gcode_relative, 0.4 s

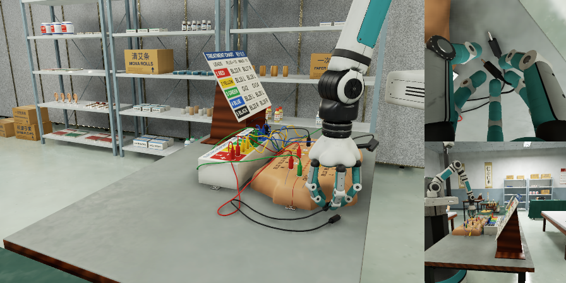R 69 425 59, 1 0 -100, -56 83 0, 39, tips 0 -41 146, 20 -6 146, 12 18 147, -12 17 147, -20 -7 147. Base. Camera -521 894 395, 92 -30 -27, -31 -95 -1

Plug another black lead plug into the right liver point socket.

G91 G1 X-0.1 Y0.5 Z19.3 A-0.1 B0.4 C0.0 S38.5
